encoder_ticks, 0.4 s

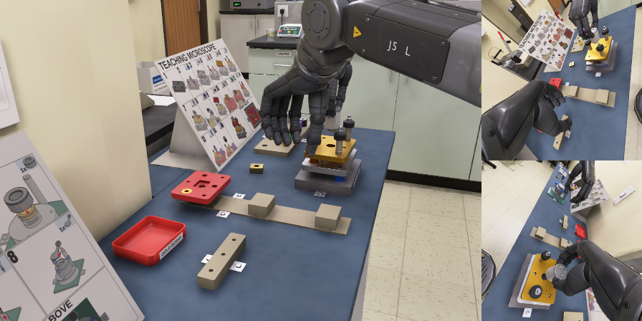R joints 107 34 -91 107 103 -56 -2, 427 -2 171, 0 -1 -100, 26 97 0, 27, tips 16 25 124, 23 66 125, 6 67 125, -10 42 56, -22 42 51. L joints 139 77 -120 114 111 -63 -11, 419 300 202, 0 0 -100, -71 71 0, 36, tips 15 -21 124, 21 -72 125, 4 -72 125, -12 -73 122, -27 -75 109. Torso joints 259. Base. Camera 265 906 439, 36 -84 -40, -92 -38 -2
3266,2437,1007,3264,3224,1415,2021,27,16,25,124,23,66,125,6,67,125,-10,42,56,-22,42,51,3629,2924,686,3341,3311,1332,1924,36,15,-21,124,21,-72,125,4,-72,125,-12,-73,122,-27,-75,109,259,0,0,2048

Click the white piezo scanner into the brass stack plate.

3227,2438,983,3275,3178,1452,2026,13,16,40,120,23,61,124,6,58,123,-10,42,56,-21,42,51,3623,2925,682,3341,3309,1338,1921,36,15,-21,124,21,-72,125,4,-72,125,-12,-73,122,-27,-75,109,262,0,0,2048
